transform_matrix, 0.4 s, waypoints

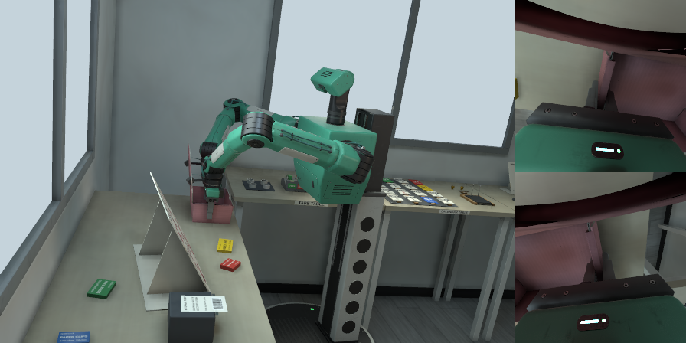R 491 -257 35, 0 0 -100, -12 -99 0, 9. L 518 -34 32, 1 0 -100, -12 -99 -1, 9. Base. Camera 941 1789 737, -30 -92 -26, -95 28 12
right matrix: 0.993 -0.117 -0.004 0.491 -0.117 -0.993 -0.004 -0.257 -0.003 0.005 -1.000 0.035; gripper: 0.009
left matrix: 0.993 -0.117 0.009 0.518 -0.117 -0.993 0.004 -0.034 0.008 -0.005 -1.000 0.032; gripper: 0.009
base: 0.000 0.000 0.000

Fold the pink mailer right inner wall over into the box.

right matrix: 0.988 -0.117 0.102 0.496 -0.116 -0.993 -0.015 -0.255 0.103 0.003 -0.995 0.028; gripper: 0.024
left matrix: 0.988 -0.118 0.101 0.521 -0.117 -0.993 -0.015 -0.039 0.102 0.003 -0.995 0.028; gripper: 0.024
